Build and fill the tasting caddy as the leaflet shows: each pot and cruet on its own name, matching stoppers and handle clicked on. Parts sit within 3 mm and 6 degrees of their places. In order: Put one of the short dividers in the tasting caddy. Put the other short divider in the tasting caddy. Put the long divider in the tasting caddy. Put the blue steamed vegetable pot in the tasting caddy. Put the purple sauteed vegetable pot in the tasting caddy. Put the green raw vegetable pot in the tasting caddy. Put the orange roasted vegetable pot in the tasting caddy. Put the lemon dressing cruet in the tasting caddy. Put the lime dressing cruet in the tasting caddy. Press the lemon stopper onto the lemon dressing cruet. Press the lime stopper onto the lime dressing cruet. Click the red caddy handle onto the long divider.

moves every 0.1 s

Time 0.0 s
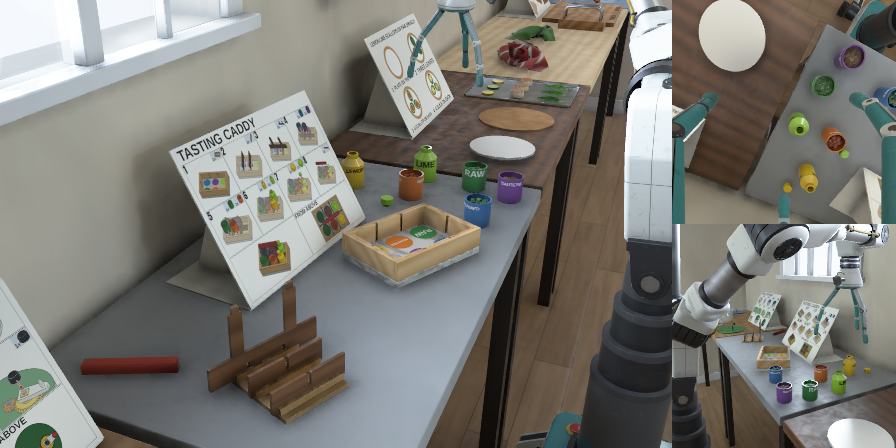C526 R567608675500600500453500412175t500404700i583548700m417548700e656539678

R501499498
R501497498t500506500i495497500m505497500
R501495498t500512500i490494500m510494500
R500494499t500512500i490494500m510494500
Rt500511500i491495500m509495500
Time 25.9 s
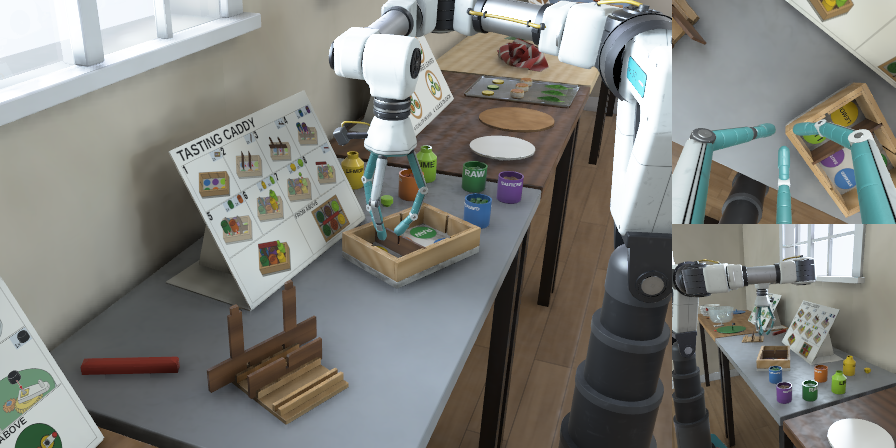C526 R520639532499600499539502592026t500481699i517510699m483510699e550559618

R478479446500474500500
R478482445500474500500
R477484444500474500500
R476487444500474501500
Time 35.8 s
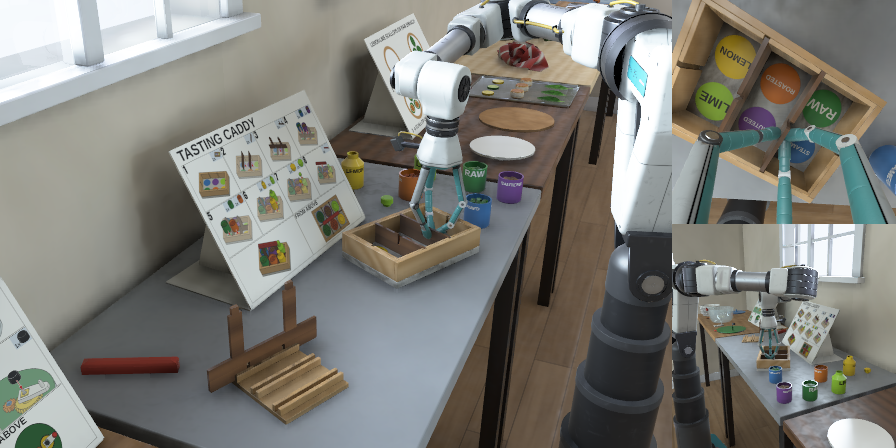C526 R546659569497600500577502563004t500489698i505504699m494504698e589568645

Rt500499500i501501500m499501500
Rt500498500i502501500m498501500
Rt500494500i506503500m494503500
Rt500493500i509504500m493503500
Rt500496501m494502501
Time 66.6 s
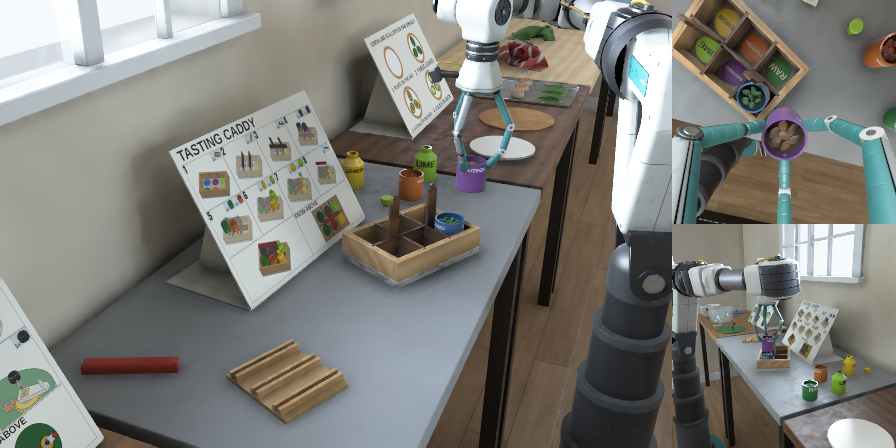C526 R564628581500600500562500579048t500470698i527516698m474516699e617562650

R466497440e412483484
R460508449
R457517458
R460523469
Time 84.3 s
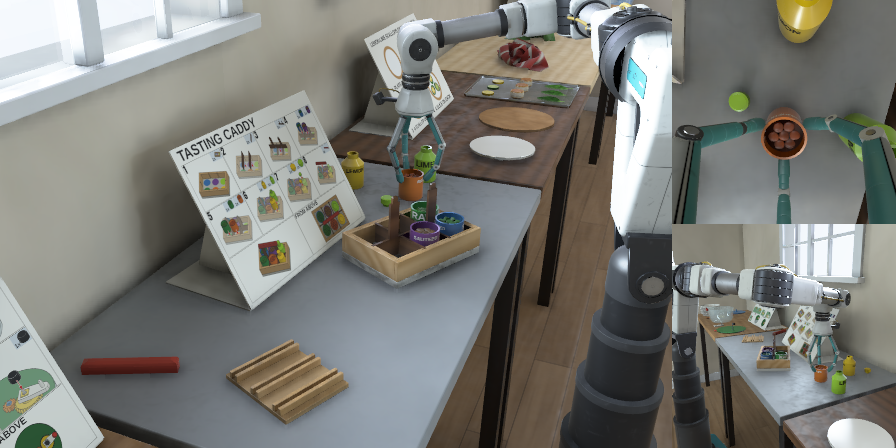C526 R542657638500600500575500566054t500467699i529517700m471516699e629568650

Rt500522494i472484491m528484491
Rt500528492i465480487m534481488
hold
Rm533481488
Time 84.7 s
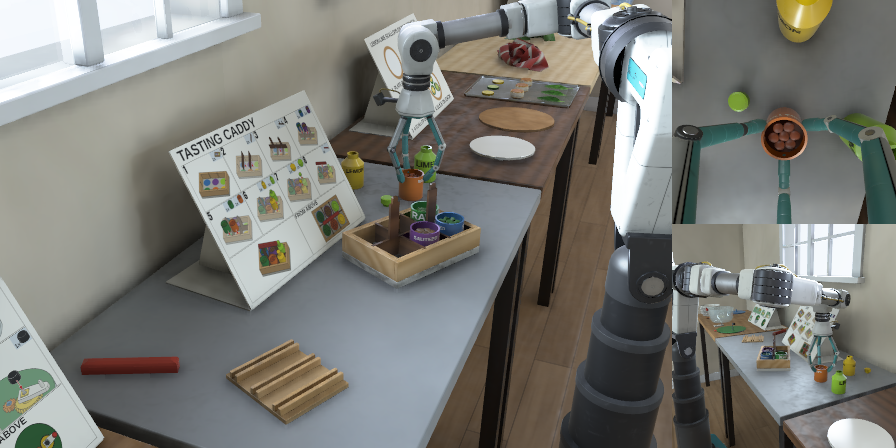C526 R542657638500600500575500566049t500470698i527516699m474516698e629568650

R501498499t500525493m533480488
R501493499
R500486498
R499474492
R497463483
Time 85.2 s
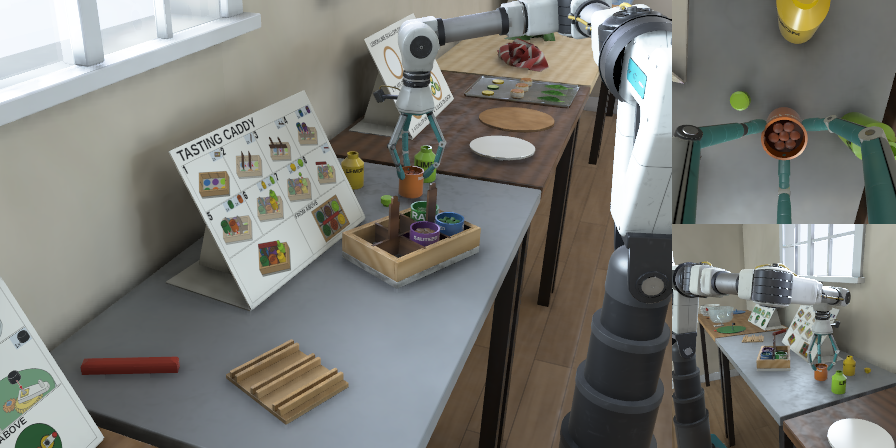C526 R542655638500600500575500566049t500470698i527516699m474516698e629568650

R494454470
R491451457
R489453447
R487458439
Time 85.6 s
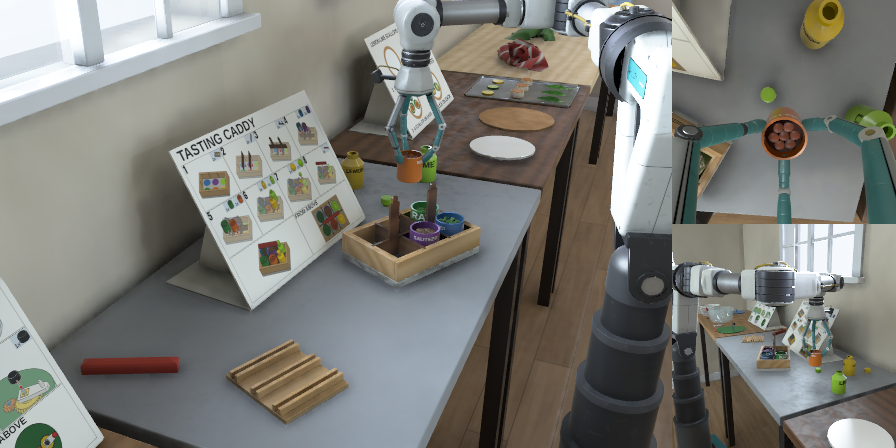C526 R539641627499600500575500566049t500470698i527516699m474516698e625567650

R487467434
R487476430
R487487427e452499496
R487497426e449501493
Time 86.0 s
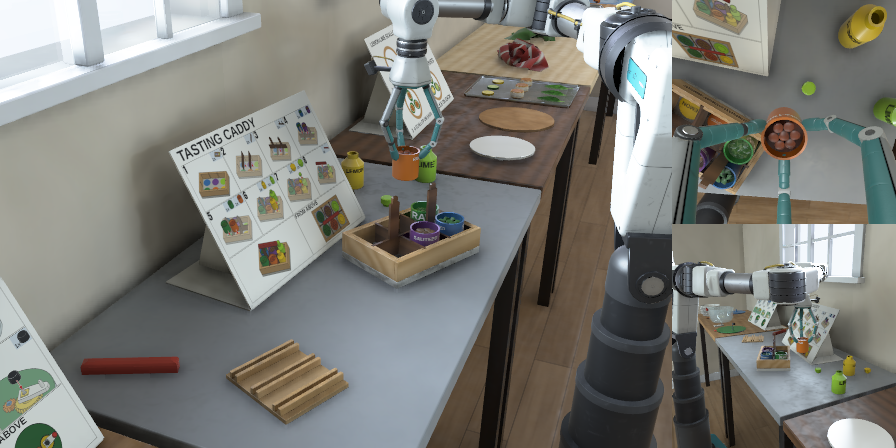C526 R535633607499600500575500566049t500470698i527516699m474516698e611567650

R488505428
R489511432i465481487
R492514441
R494514452
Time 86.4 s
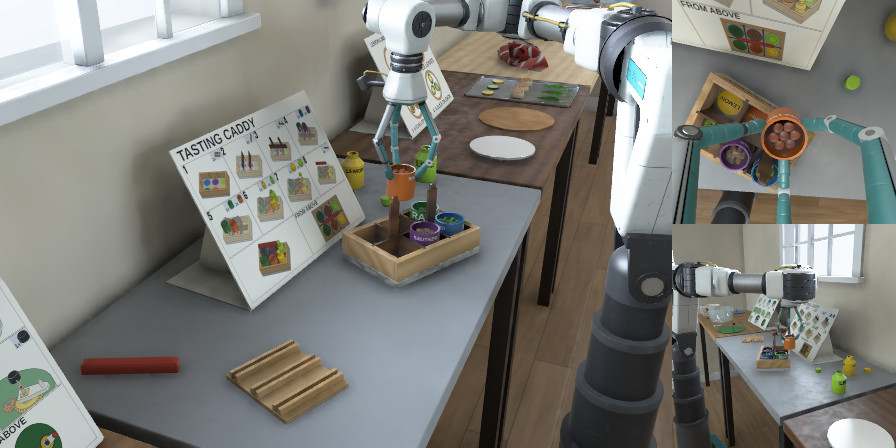C526 R531635585500600501575500566049t500470698i527516699m474515699e594569646

R496512464
R497509474
R498506483
R499504488
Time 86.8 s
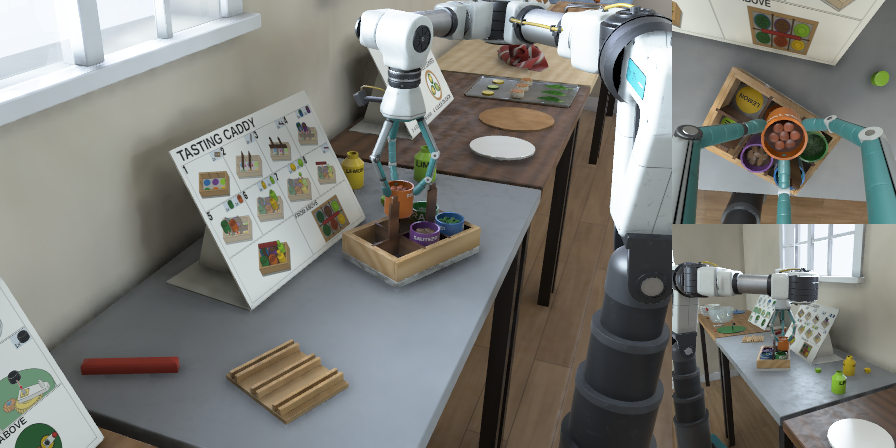C526 R529639576500600500575500566049t500470698i527516699m473515699e586571643

hold
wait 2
R501499499
hold
hold
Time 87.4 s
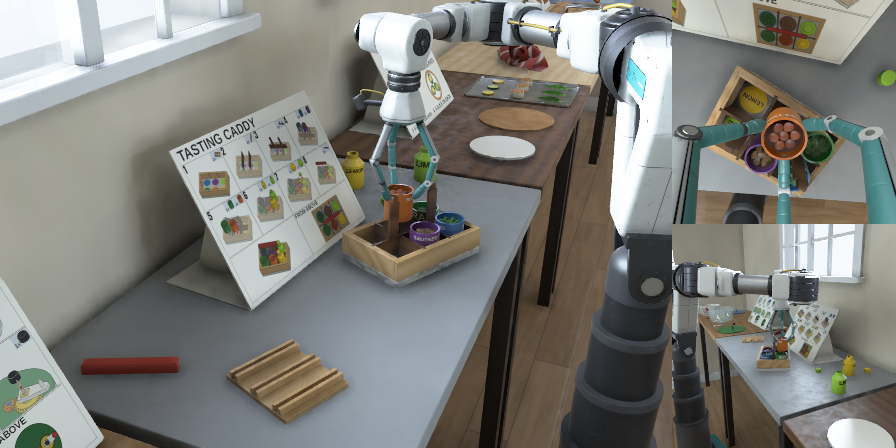C526 R529640575500600500575500566049t500470698i527516699m473515699e585571643

hold
R503501497
R504503495500499500500
R505506495
R504509496
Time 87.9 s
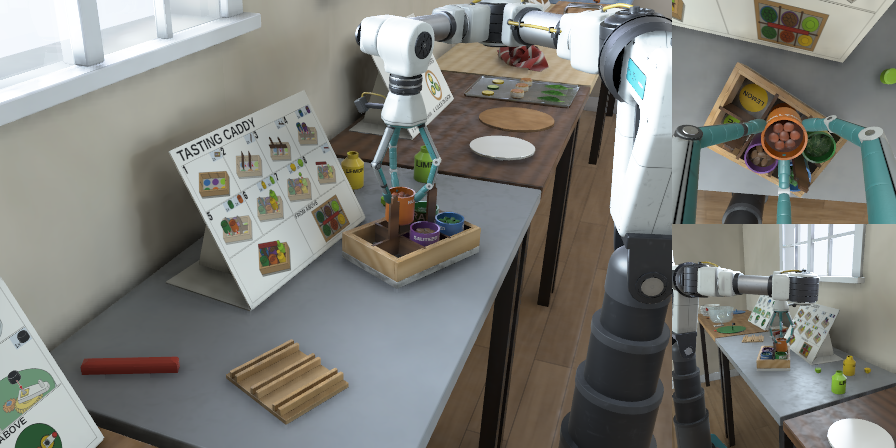C526 R530641574500600500575500567049t500470698i527516699m473515699e585572643

R502512497
R502515498
R501519498
R501522498
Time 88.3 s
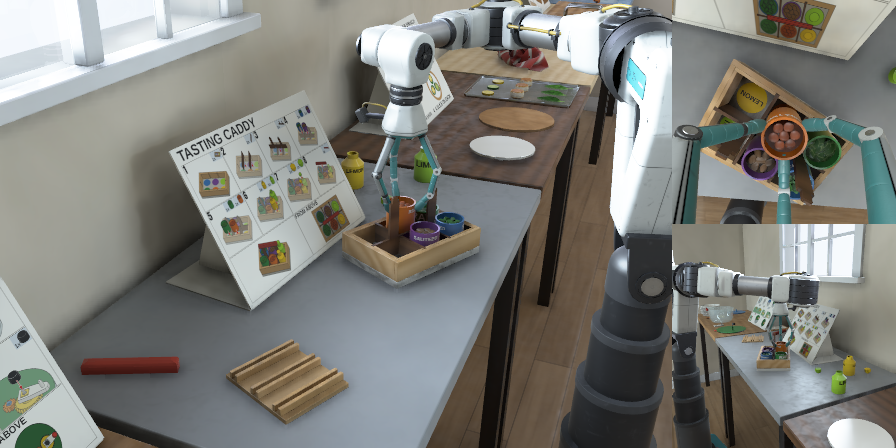C526 R530647573500600500574500567049t500470698i527516699m473515699e585573643

R501521499
R501517499
R501512499e502500500
R501508499t500519495i473486491m526485491e503499501
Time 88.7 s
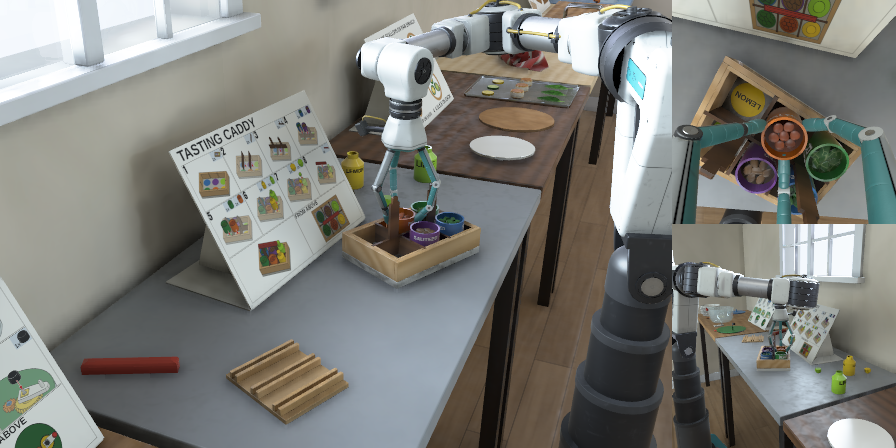C526 R530653573500600500574500567049t500470698i527516699m473515699e585576643

R501505498t500506499i491495498m509495498
Rt500499500i501500500m499500500
R501501499t500499500i501501500m499501500
Rt500499500i501501500m499501500
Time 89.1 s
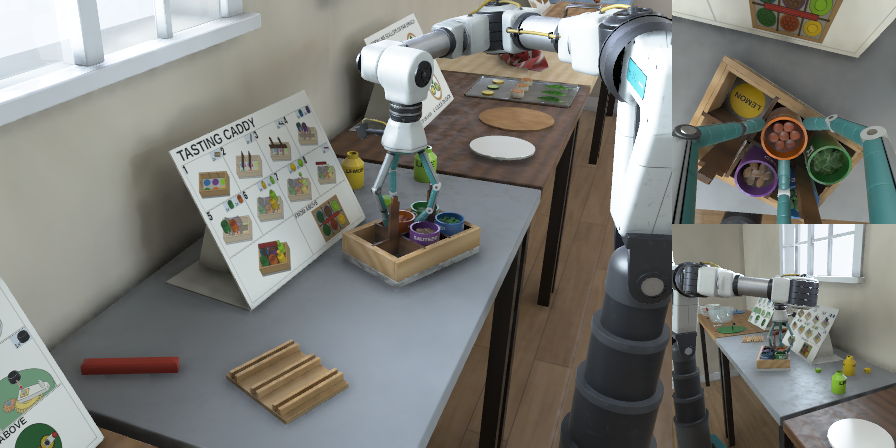C526 R530654573500600500574500567053t500467698i529517699m472517699e585575642

Rt500498500i501501500m498501500
Rt500496500i503502500m497502500
hold
Ri503502500m497501500
Rt500499501m498501501
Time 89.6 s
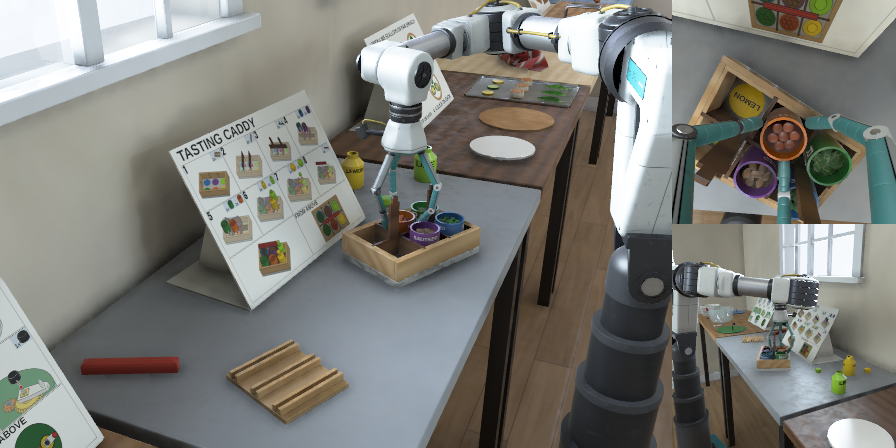C526 R530654573500600500574500567061t500463698i532519699m468518699e585575643

Rt500499501m498501501
Rt500499501i501500501
hold
Rt500499500
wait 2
R501493499
R501487499
R500482499
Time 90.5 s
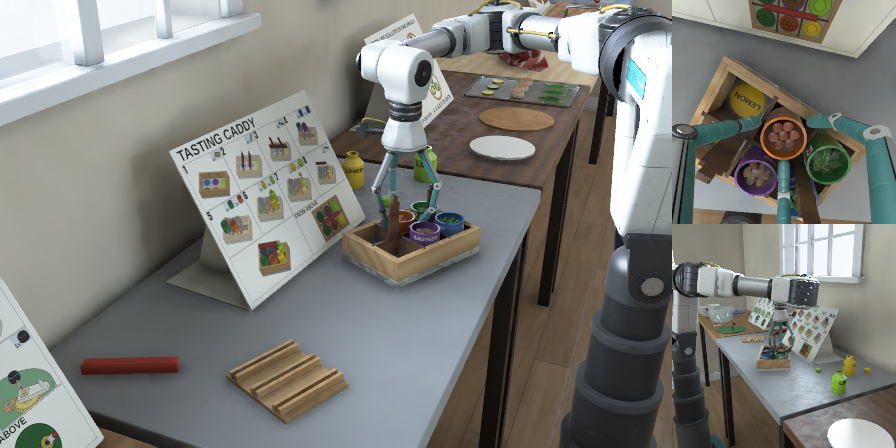C526 R530653574500600500574500567065t500461699i533519700m467519700e585575643

R498480501
R492482505
R485483510501499500500t500502500i497498500m502499500
R478484517t500508500i492495500m507496500
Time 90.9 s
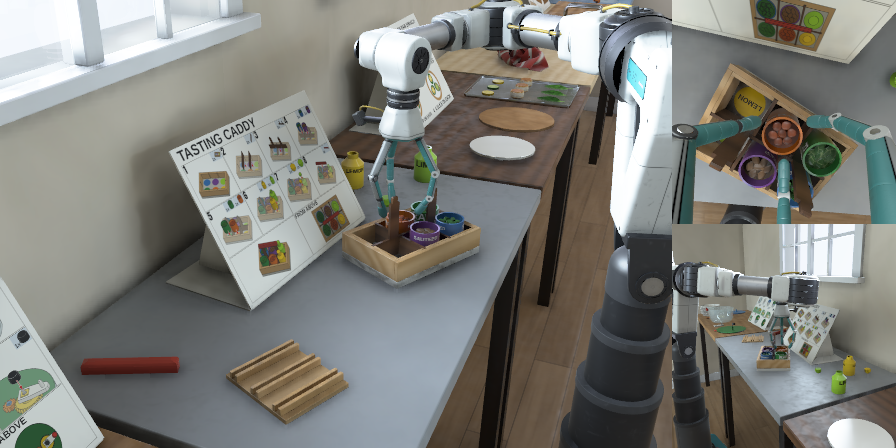C526 R528647575500600500574500567064t500462699i533519700m467519700e585573643

R472483524t500511501i495497500m509495500
R469482534500499500500t500504501i495497500m505497500
R471481545500498500500t500501500
R479484556t500507498i488493497m509495498
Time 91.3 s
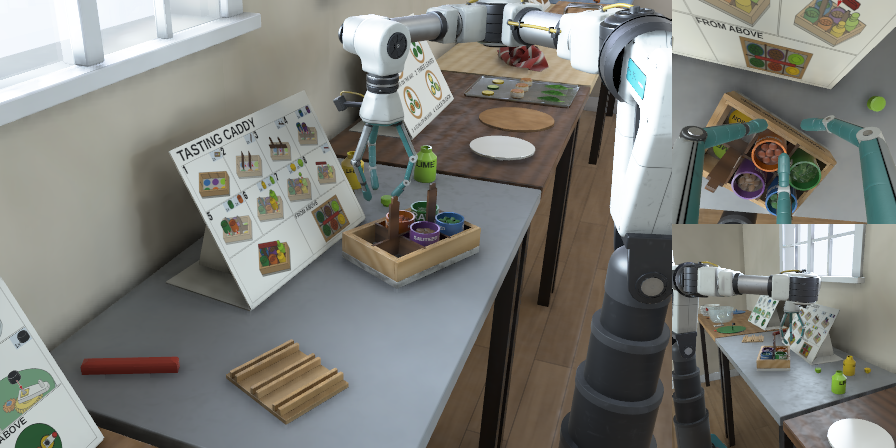C526 R519642584500600500573500568048t500469700i526515700m474515700e585571643

R488488564500498500500t500503500i498499500m502499500
R496493569500498501500t500507499i493496498m508496498
R501497571501498501500t500497501i505503501m496502501
R502499572501498501500
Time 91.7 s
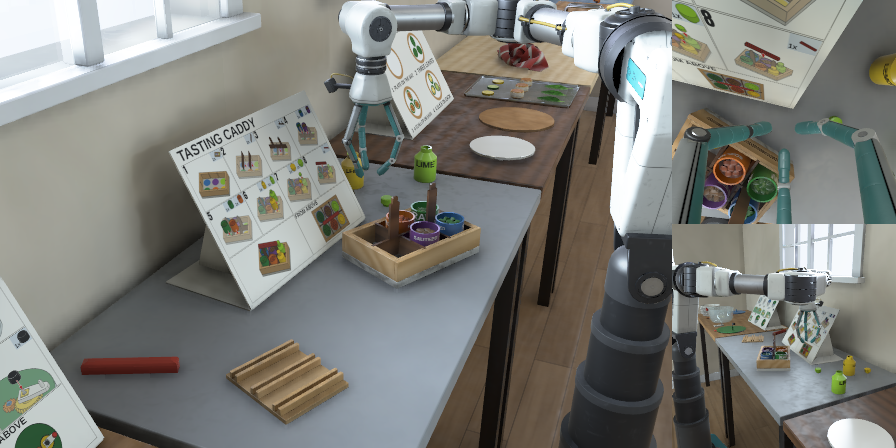C526 R516640605500600500572500570033t500476699i519511698m481511698e595570646

R500500572501498500500
R497500573501498500500t500499500e520496505
R494499572501498500500e513496503
R491499570501498500500e505497501
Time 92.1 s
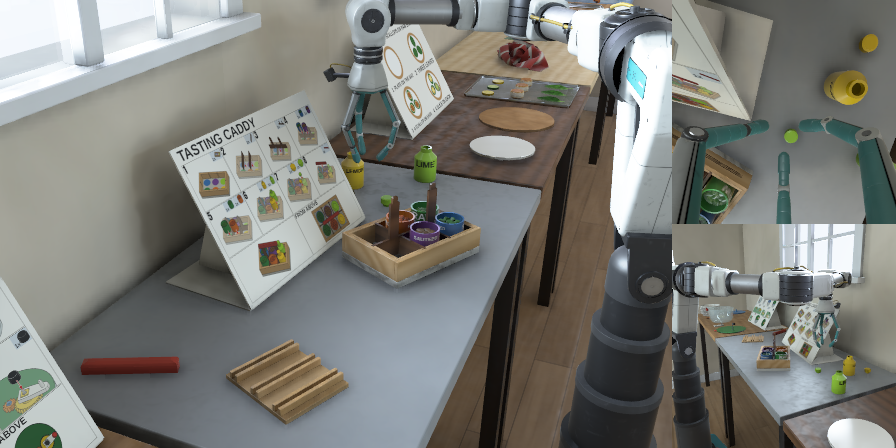C526 R515640628500600500570500571043t500472700i524514699m476514700e602569648

R489498566501498500500e500497500
R489498556e496499499
R489498546501499501500
R492498533501499501500
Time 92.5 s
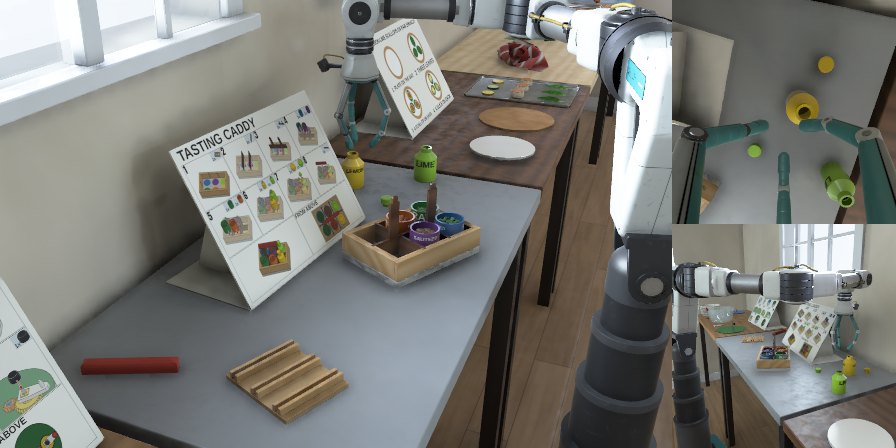C526 R511640647501600500569500572043t500472700i524514699m476514700e601569648

R494498524
R496498515
R497499509
R498499504
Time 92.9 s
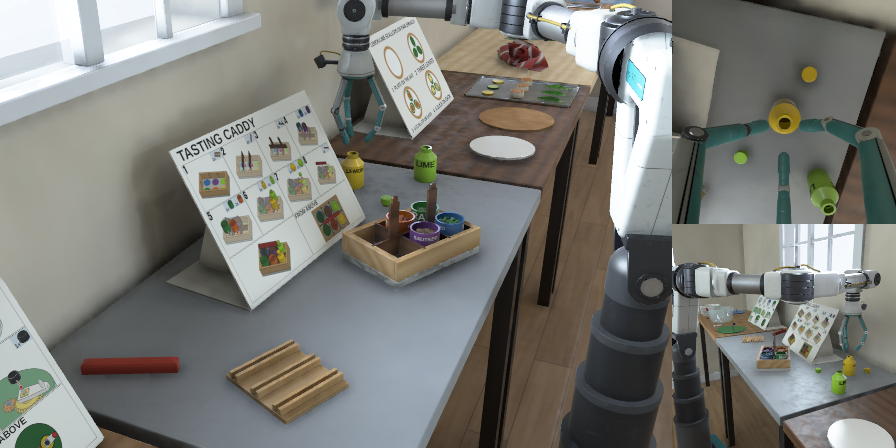C526 R510640654500600500569500573043t500472700i524514699m476514700e599569648

hold
hold
R501498499
hold
R501498499
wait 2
R500503498
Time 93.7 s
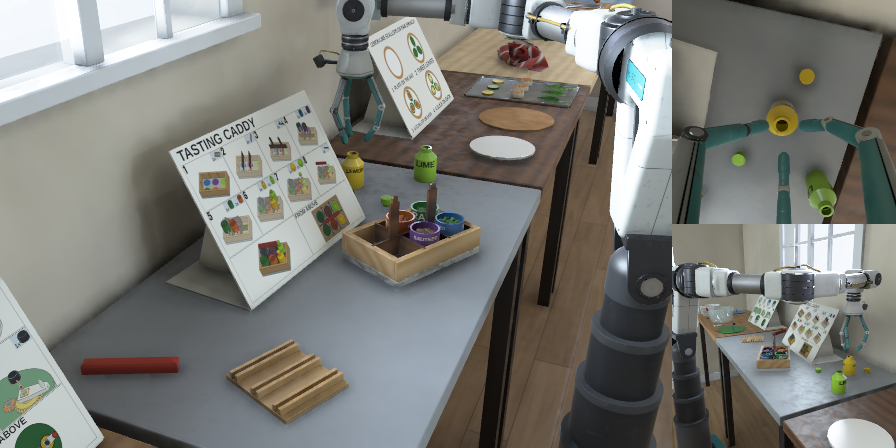C526 R509640655500600501569500573043t500472700i524514699m476514700e599569648

R500509498
R500516498
R500521498
R501522498
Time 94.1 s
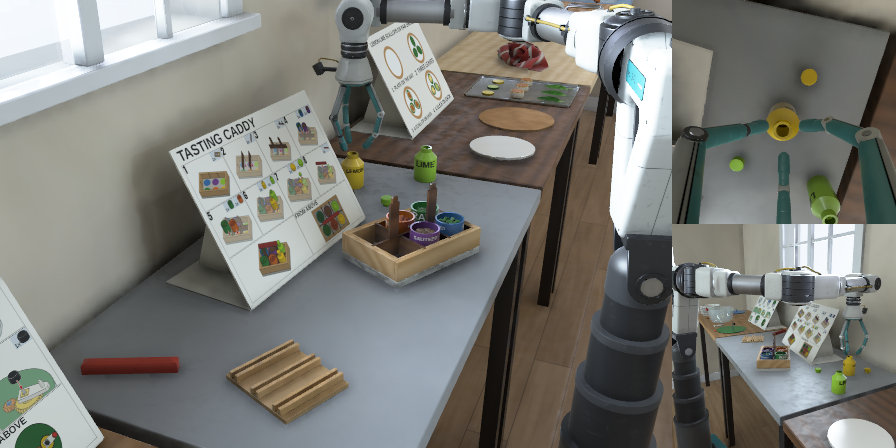C526 R509645655500600501569500573043t500472700i524514699m476514700e598570647

R501520498t500503500i498499500m503499500
R501515499t500509500i493496500m507496500
R501510499t500512500i490494500m510494500
R501505499t500503499i497498499m503498499
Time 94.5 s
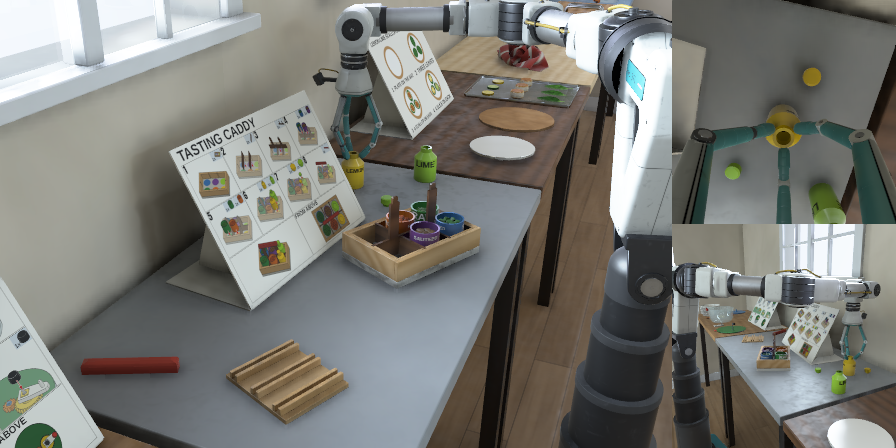C526 R509650655500600501569500573025t500481700i517510699m483510700e598572647

Rt500508497i490494496m511494496
Rt500514494i483490493m519489492
Rt500518494i479488492m522487491
hold
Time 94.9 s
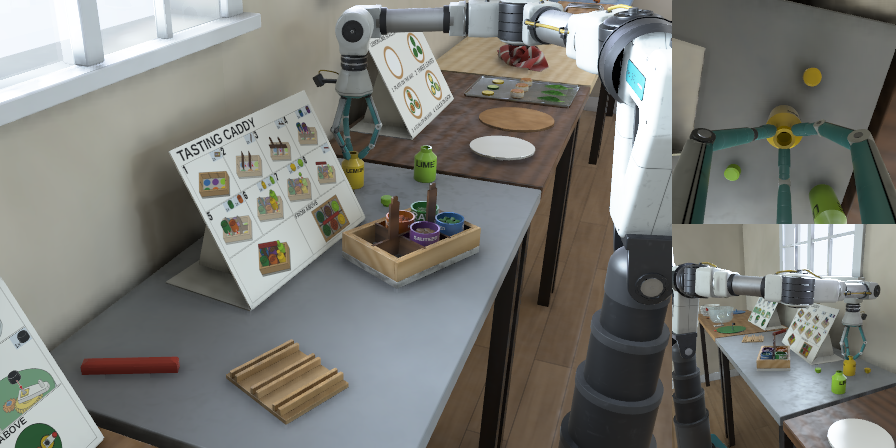C526 R509651655500600501569500573021t500483698i515508698m485509698e598572647

Rt500512497i484492495m516490494
hold
hold
R501492498499499500500i484491494
R501485497
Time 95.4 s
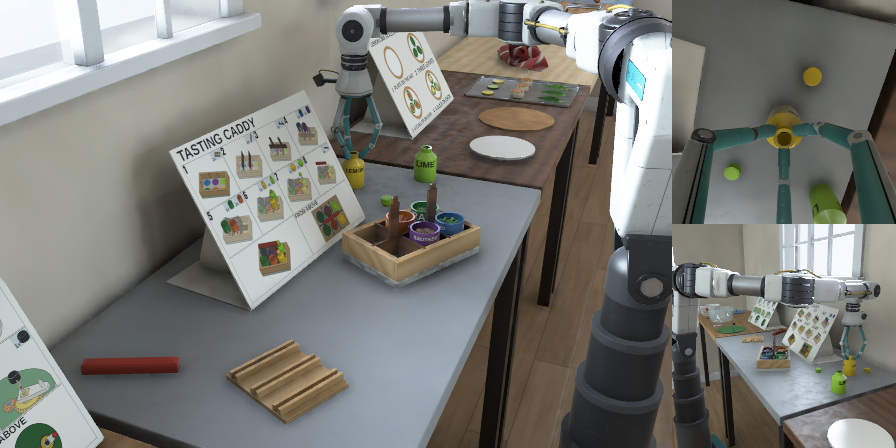C526 R509650655500600500568500573022t500483698i515509698m485509698e598572647

R503473491500497500500
R505463483500495500500
R508457467500492500500
R511457453500490500500t500514495i482488492m520489492
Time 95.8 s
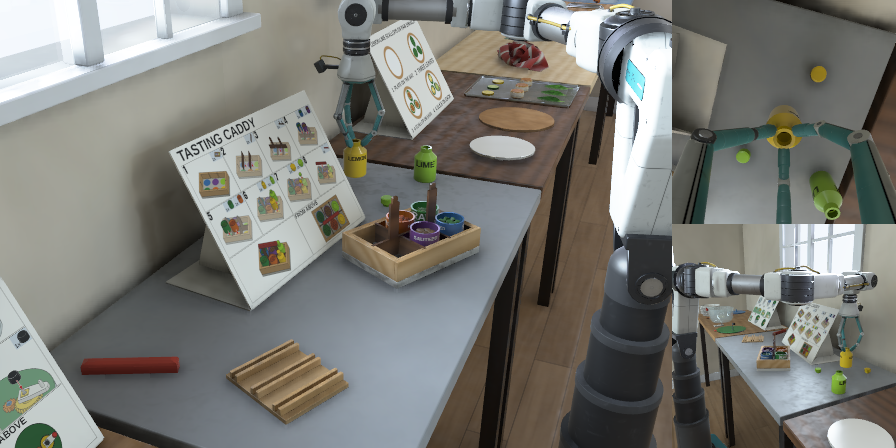C526 R510642651500600500565500576022t500483698i515509698m485509698e600569648

R513461440500489500500t500516494i479487491m522487491
R515466433500489499500t500518493i477486489m525486489
R514470430500489499500i477486490
R513474428500489499500t500517494e492493498
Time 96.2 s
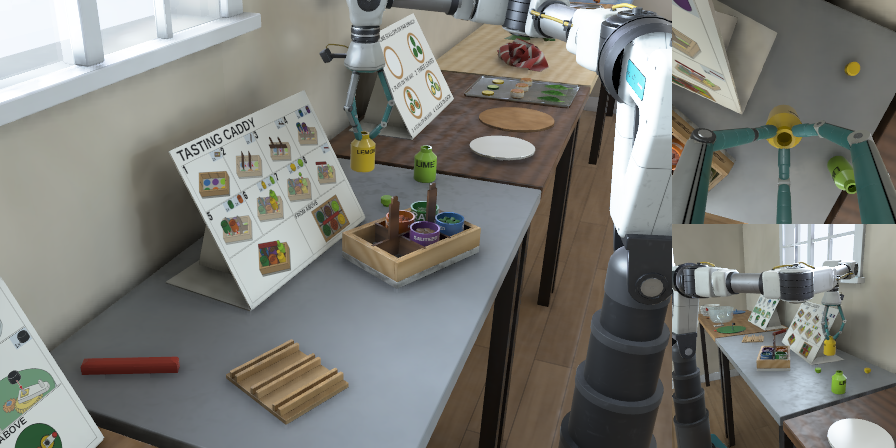C526 R514630629500600501554500584021t500484698i514509698m485509698e601567648

R510477426500489499500
R507479425499489500500
R504485424499489500500
R501490424499489500500
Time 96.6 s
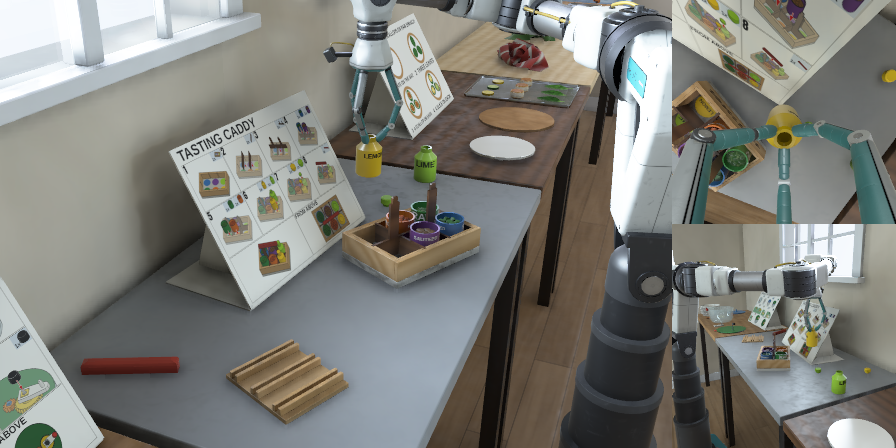C526 R516624606499600501544500590021t500484698i514509698m485509698e595565647

R500498424499488499500
R499505424500488499500e459501484
R500512426500489499500
R501516430500490500500
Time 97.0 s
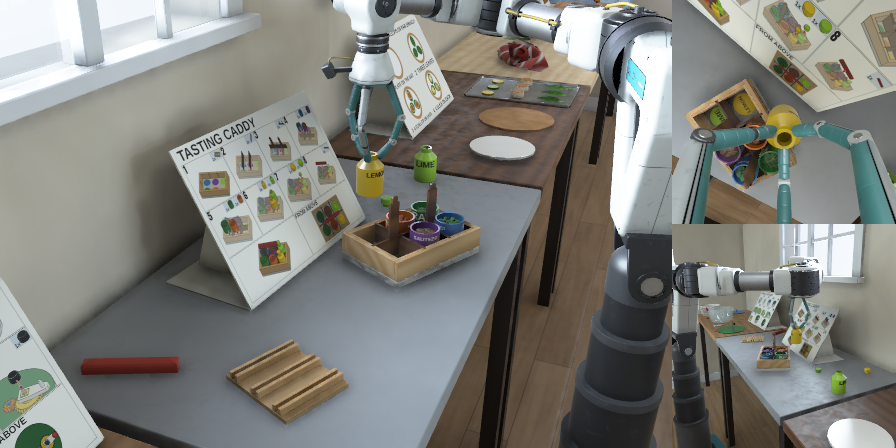C526 R515626583500600501533499595021t500484698i514509698m485509698e582566642

R503517439499491500500
R504517450499492500500
R503514463499494500500
R503510473
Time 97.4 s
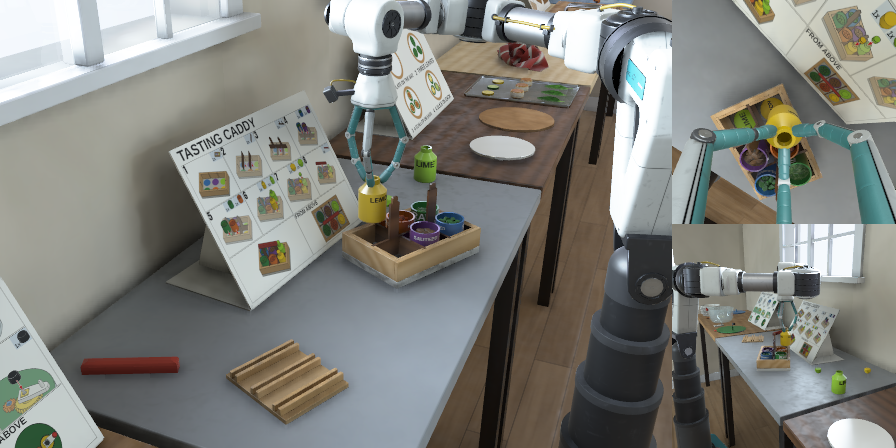C526 R516632568500600500525499597021t500484698i514509698m485509698e572568636

R502506482500497500500
R502504488
hold
hold
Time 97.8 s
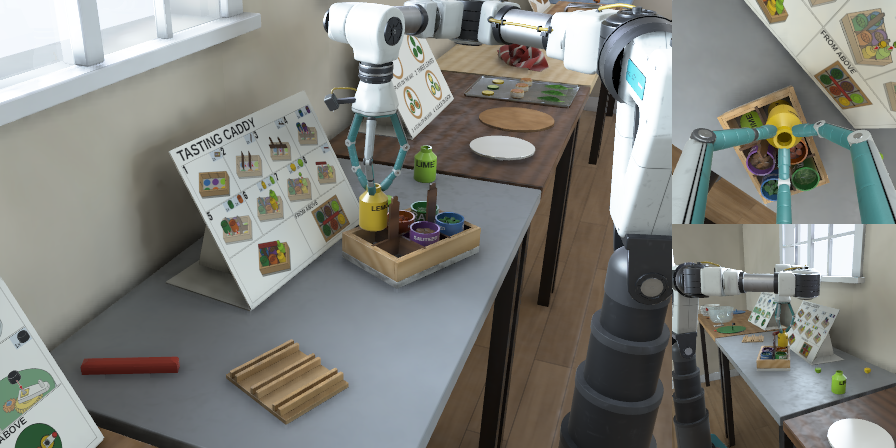C526 R516633565501600501523499597021t500484698i514509698m485509698e569569634

R501499497
hold
Ri477485490m526486489
hold
R501499499
R502501497500500501500
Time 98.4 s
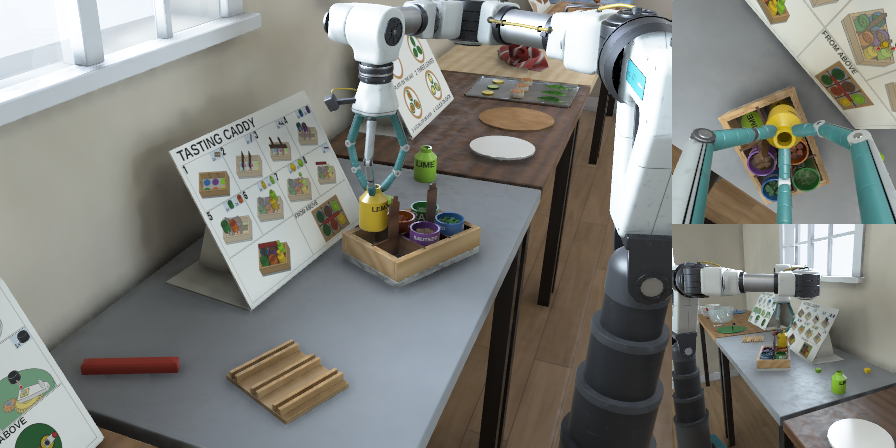C526 R516633564500600500523499597021t500484698i515509698m485509698e569569634

R504504496
R504507495
R503509495
R502512497
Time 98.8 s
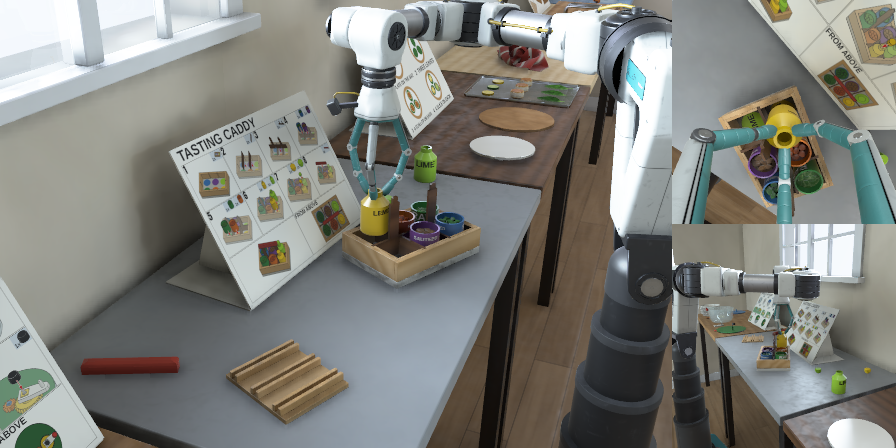C526 R517635563500600500523500597021t500484698i515509698m486509698e569570634

R501515498
R501519499
R501522499
R501521499
